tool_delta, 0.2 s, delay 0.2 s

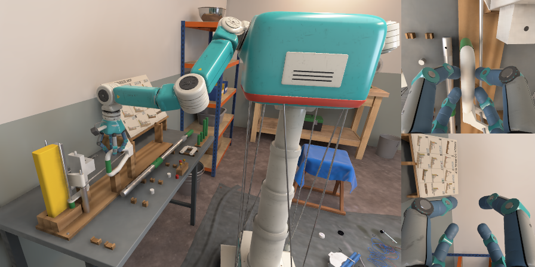R 284 115 1206, -99 3 12, 7 -70 71, 42, tips 0 -28 123, 28 0 123, 0 28 123, -28 0 123. L -311 393 779, -7 100 1, -88 -5 -47, 28, tips 0 21 122, 21 0 123, 0 -21 122, -20 0 123. Base. Camera 584, 2 37 93, 100 -4 0

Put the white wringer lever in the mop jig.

R500500500500500500501t500500499i500500500m500500500r500500500 L500500500500500500505t500502500i502500500m500498500r498500500 B500500500
